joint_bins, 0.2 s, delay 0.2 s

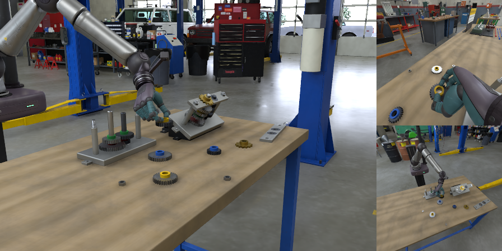R joints -25 50 3 77 112 -49 -21, 712 176 973, 57 16 -80, 27 -96 0, 12, tips 18 27 108, 18 64 108, 7 45 63, -10 41 57, -21 41 52. Torso joints 700. Base. Camera 1371 -670 1256, -54 80 -27, 83 56 0

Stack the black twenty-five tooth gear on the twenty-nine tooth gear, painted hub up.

120 116 130 145 140 106 150 0 128 128 128 128 128 128 128 128 128 128 128 128 128 128 128 128 128 128 128
